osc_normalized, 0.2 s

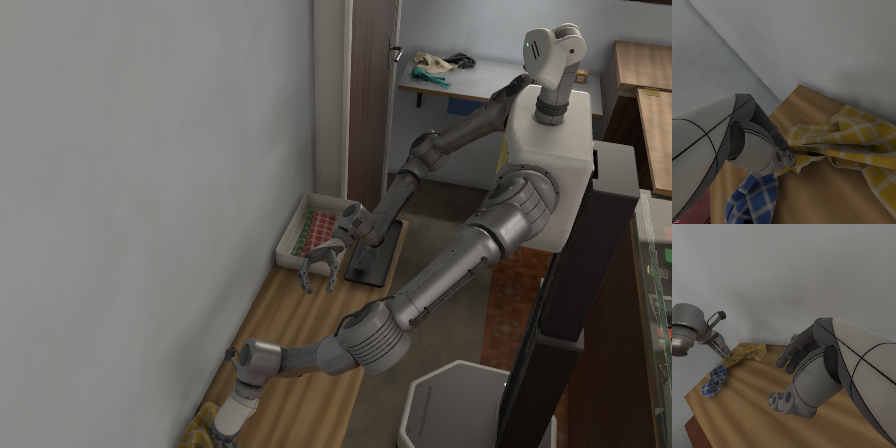R 530 165 165, -27 84 -47, 95 31 0, 36, tips 14 24 134, 25 76 135, 7 77 135, -12 77 132. L 605 610 78, 1 4 -100, -27 -96 -4, 0, tips 17 -45 135, 18 -57 136, 6 -54 135, -11 -51 131. Base. Camera 178 1222 1371, 21 -72 -66, -96 -29 1

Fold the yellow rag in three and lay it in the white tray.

[0.000, 0.000, 0.000, 0.000, 0.000, 0.000, 0.32, 0.000, 0.000, 0.000, 0.000, 0.000, 0.000, 0.000, 0.000, 0.000, 0.000, 0.000, 0.000, 0.002, -0.033, 0.111, -0.001, 0.001, -0.046, 1.00, 0.000, 0.000, 0.000, 0.000, 0.000, 0.000, 0.000, 0.000, 0.000, 0.000, 0.000, 0.000, 0.000, 0.000, 0.000]
